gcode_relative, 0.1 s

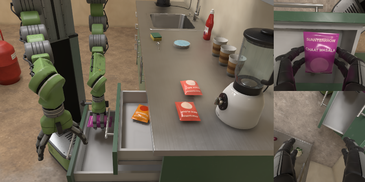R 642 -414 935, 0 0 -100, 31 95 0, 126, tips 18 -74 147, 18 74 147, -18 74 147, -18 -74 147. L 450 -113 722, -1 0 -100, -71 71 0, 79, tips 18 50 147, 18 -45 147, -18 -47 146, -18 48 146. Camera 1154 -616 1515, -55 61 -57, 73 68 3

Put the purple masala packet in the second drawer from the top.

T2 G91 G1 X0.3 Y0.6 Z-12.3 A0.0 B0.0 C0.0 S64.7
